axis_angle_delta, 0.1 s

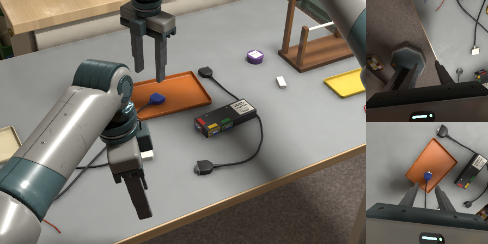R 671 -493 110, 0 0 -100, -97 24 0, 56. L 493 -93 142, -15 -9 -98, 55 -84 0, 54. Camera 183 463 860, 29 -70 -65, -92 -39 0

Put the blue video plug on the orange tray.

right position: 0.0 0.1 0.2; rotation: 0.46 0.86 -0.23 0.2
left position: 0.0 0.0 0.0
